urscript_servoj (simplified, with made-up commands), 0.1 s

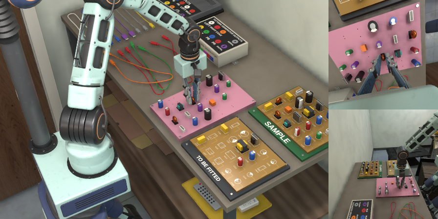R joints -49 36 -32 108 27 43 87, 460 188 30, 0 0 -100, -100 -8 0, 18. Torso joints 364. Camera -176 -1094 1312, 28 68 -68, 89 -44 -7
servoj([-0.8580, 0.6361, -0.5634, 1.8936, 0.4780, 0.7483, 1.5197])
rq_move(222)
set_torso([0.364])

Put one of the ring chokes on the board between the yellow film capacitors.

servoj([-0.8555, 0.6394, -0.5604, 1.8946, 0.4812, 0.7433, 1.5168])
